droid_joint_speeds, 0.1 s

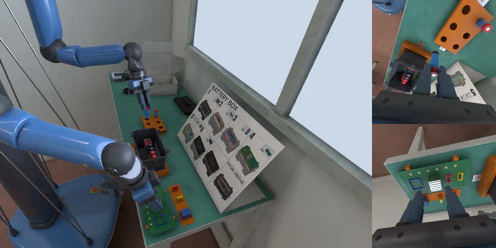R joints 14 -3 88 12 -67 -35, 480 -273 68, 35 11 -93, -31 95 0, 44. L joints -9 -10 111 13 -86 -40, 421 111 157, 22 -26 -94, 77 64 1, 17. Torso joints 789. Base. Camera 505 -624 621, 10 80 -60, 99 -6 8

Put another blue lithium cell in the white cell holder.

[0.00, 0.01, -0.01, 0.00, 0.00, 0.00, 0.54, -0.51, 0.35, -0.13, 0.03, -0.23, 0.01, 0.90, 0.000, 0.000, 0.000, 0.00]
